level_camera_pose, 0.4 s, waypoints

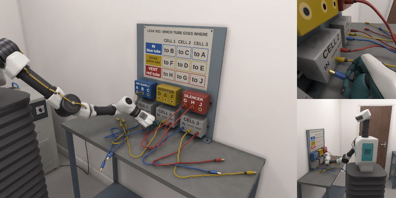R 43 605 1155, 40 79 47, 75 1 -66, 0, tips 17 36 107, 19 55 108, 7 45 63, -10 43 56, -22 42 51. Base. Camera 636, 0 36 93, 100 -1 0
R511651539540579547575501434000t500500500i500500500m500500500r500500500l500500500 B500500500

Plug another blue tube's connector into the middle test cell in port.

R511648539531588537577500436000t501510495i502490495
